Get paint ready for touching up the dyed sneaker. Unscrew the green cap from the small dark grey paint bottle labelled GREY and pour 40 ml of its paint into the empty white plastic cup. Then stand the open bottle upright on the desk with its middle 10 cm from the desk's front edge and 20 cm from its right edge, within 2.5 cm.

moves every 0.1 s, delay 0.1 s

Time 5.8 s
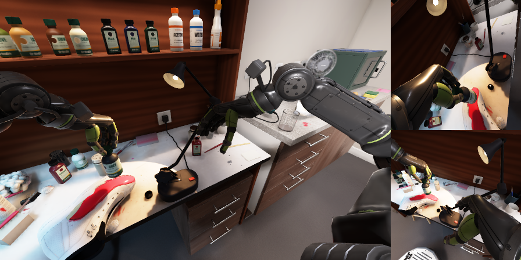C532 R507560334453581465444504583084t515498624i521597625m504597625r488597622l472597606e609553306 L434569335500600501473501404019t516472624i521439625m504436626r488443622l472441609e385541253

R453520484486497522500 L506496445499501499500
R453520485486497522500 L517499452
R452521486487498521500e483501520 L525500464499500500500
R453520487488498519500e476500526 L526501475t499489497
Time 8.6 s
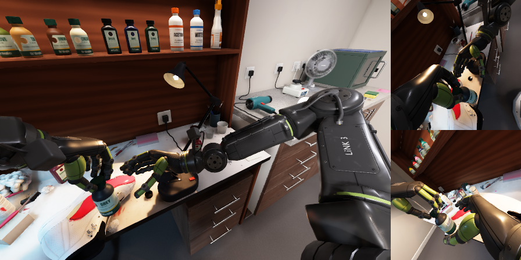C532 R457579318426529440437500578084t515498624i521597625m504597625r488597622l472597606e577536329 L446568307500600500472500404019t515472624i521439625m504435626r488443622l472441609e378538239

hold
hold
R493502496498500499500t500506500i500495500m500495500r500495500l501485504e490498504 Lt499489497i500503499m501508497
R485504492495500497500e480494507
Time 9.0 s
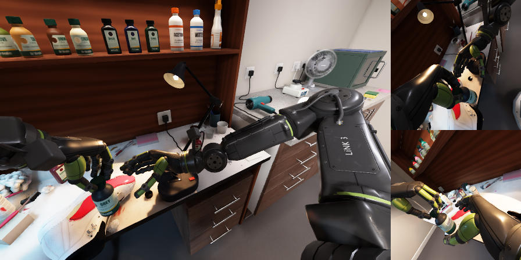C532 R457579318426529440437500578084t515498624i521597626m504596625r488597622l472597606e577536329 L446568307500600500472500404019t515472624i521439625m504435626r488443622l472441609e378538239

R480505489495500497500t500505500i500496500m500495500r500495500e471490508
R478505487496500497500t500505500i500496500m500495500r500495500l500494500e466486507
R481503486497501498500t500505500i500496500m500495500r500495500l500496500
R485500487t500505500i500496500m500495500r500495500l500496500
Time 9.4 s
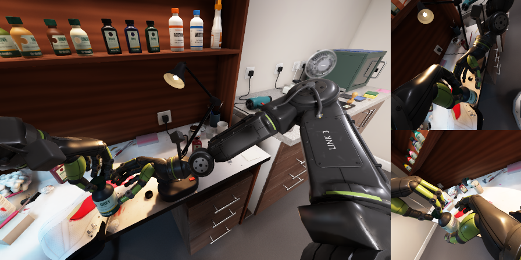C532 R448582313427528438437508577070t515505624i521590625m504589625r488590622l473581609e566533332 L446568307500600500472500404019t515472624i521439625m504435626r488443622l472441609e379538239

R489499489500500500500t500505500i500495500m500495500r500495500l500495500
R492499492t500505500i500495500m500495500r500495500
R496499496t500505500i500495500m500495500r500495500l500496500
Rt500504500i500495500m500495500r500495500l500495500
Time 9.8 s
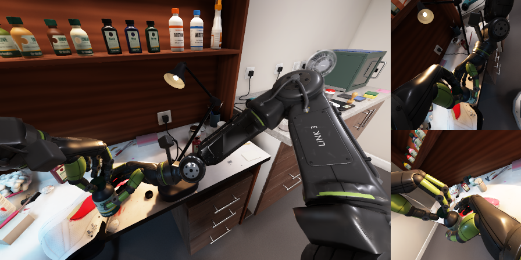C532 R443582309427528438437509578058t515511624i521584625m504583625r488583622l473575609e556528333 L446568307500600500472500404019t515472624i521439625m504435626r488443622l472441609e379538239

Rt500504500i500495500m500495500r500495500
Rt500504500i500495500m500495500r500495500l500495500
Rt500504500i500495500m500495500r500495500l500495500
Rt500504500i500495500m500495500r500495500l500495500
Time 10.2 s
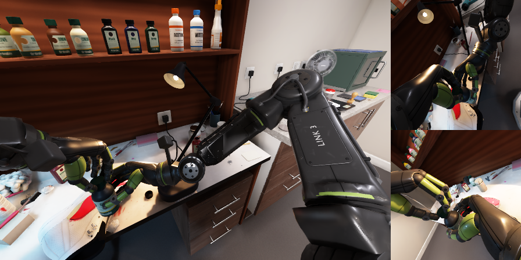C532 R443582309427528438438509578046t515516624i521577626m504576625r488576622l473569609e556528333 L446568307500600500472500404019t515472624i521439625m504435626r488443622l472441609e378538239

Rt500499500i500495500m500495500r500495500l500495500
Ri500495500m500500499r500495500l500495500
Ri500495500m500501500r500495500l500495500
Ri500497500r500495500l500495500
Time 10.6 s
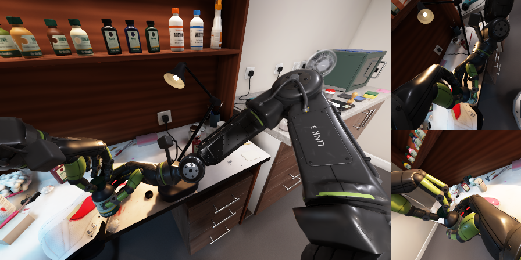C532 R443582310427528438438509578045t516514625i521572626m504574625r488572622l472563609e556528333 L446568307500600500472500404019t514472624i521440625m504435626r488443622l472441609e378538239

Rt500515498i500495498m500496499r500498500l500507500
Rt501528494i500489497m500492498r500497499
Rt502536490i500484495m500490497r500495499
hold
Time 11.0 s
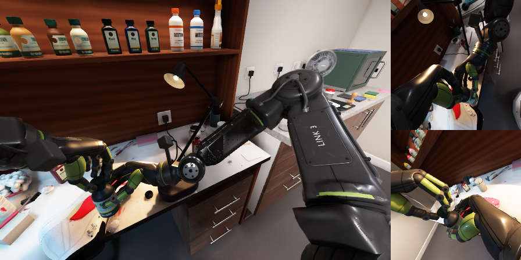C532 R443582309427528438437509578040t516517624i521571625m504573625r487571622l472569609e556528333 L446568307500600500472500404019t514472624i521440625m504435626r488443622l472441609e378538239

Ri499482496m500490498l500499500 Lt502489497
Rr501494498l500499500
R501498500t502534490i499482495
hold
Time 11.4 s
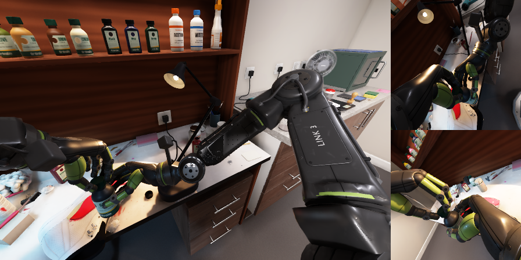C532 R443582310427528438437509578040t516517624i520571625m504572625r487570622l472568609e556528333 L446568307500600500472500404019t515472624i521439625m504435626r488443622l472441609e379538239

hold
hold
Lt501495499i500501500m500505499
Lt500499500i500501500m500501500
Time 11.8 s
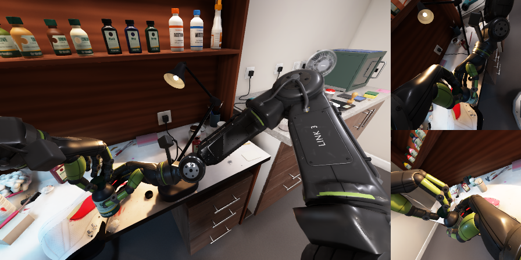C532 R443582310427528438437509578040t516517624i520571625m504572625r488570621l472568609e556528333 L446568307500600500472500404019t515472624i521439625m504435626r488443622l472441609e378538239

Lt500502500i500498500m500498500r500498500l500498500
Lt500504500i500496500m500496500r500495500l500495500
Lt500510500i500487500m500492499r500484500l500485500
Lt501512500i500483500m500490499r500485500l500485501
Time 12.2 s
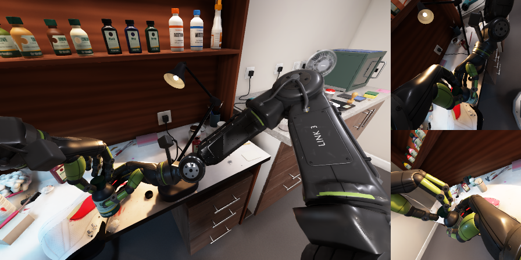C532 R443582310427528438438509578040t516517624i520571625m504572625r488570621l472568609e556528333 L446568307500600500472500404030t514477624i521434626m504430626r487437622l472434609e379538239

Rt501534490r500496499 Lt501508500i500488500m500490499l500487500
Lm500495500r500491500l500492500
Lt500501500r500494500
hold
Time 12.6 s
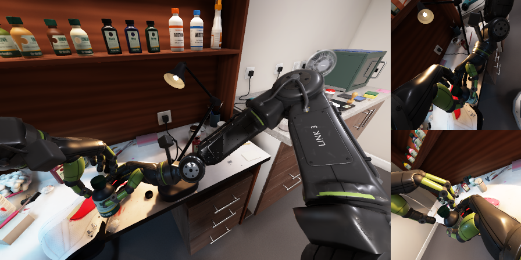C532 R443582310427528438438509578040t516517624i520571625m504572625r487570621l472568609e556528333 L446568307500600500472500404048t515485624i521422626m504421626r487422622l472420610e379538239

hold
hold
R500499499501500501500 L499500499
R500499500503500502500 L497501499
R500499501505500503500 L496501498
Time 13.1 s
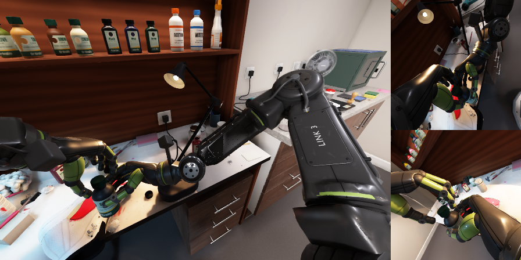C532 R443582310427528438437508578040t516517624i520571625m504572625r487570621l472568609e556528333 L445568307500600500472500404048t515485624i521422626m504421626r487421622l472420610e378538239

R499498501506500503500 L496501498
R499498501506500503500e501506502 L497500498
R500498501504500503500
R501499500502500502500e503507502
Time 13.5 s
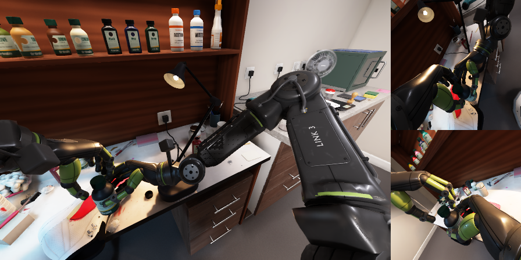C532 R443581310426530440437499578040t516517624i520571625m504572625r487570621l472568609e556529334 L444569307500600500472500404048t515485624i521422626m504421626r487421622l472420610e378539238

Re501503501
R500499499t500534490m501491497
hold
hold
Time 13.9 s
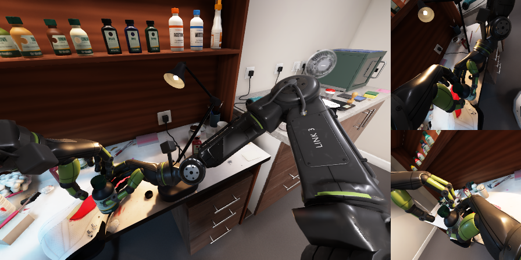C532 R443581311425529441437497578040t516517624i520571625m504572625r487570621l472568609e556531334 L444569307500600500472500404048t515485624i521422626m504421626r487421622l472420610e377539238

L502499500t500487500i500512500m500512500r500512500l501510500
L502499501m500513500
Lt500488500i500513500m500513500r500513500l500510499
Lt500490500m500511499r500511500l500511499
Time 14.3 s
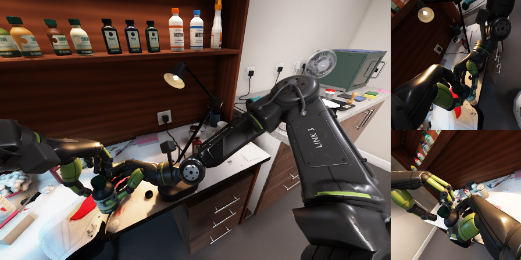C532 R443581311425529441437497578040t515517624i520571625m504572625r487570621l472568609e556531334 L444569307500600500472500404030t515476624i521431626m504430626r487430622l473428610e378539238

L501500499t500494500i500501499m500506499r500506500l500505500
Lt501491497i499508497m500502498r500505499l500506500
Lt502479492i499514495m500505497
Lt502479492
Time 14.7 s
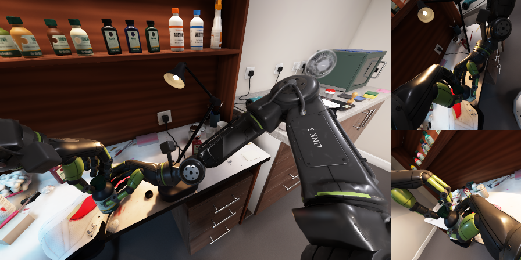C532 R443582311425529441437497578040t515517624i520571625m504572625r487570621l472568609e556531334 L444569308500600500472500404022t515472625i521434625m504435626r487440622l472437609e378539238

Lt502479493i499515496m501508498r500502500l500502500
Li499516496
Lt503479492m501508497
Lt503478492i499516495
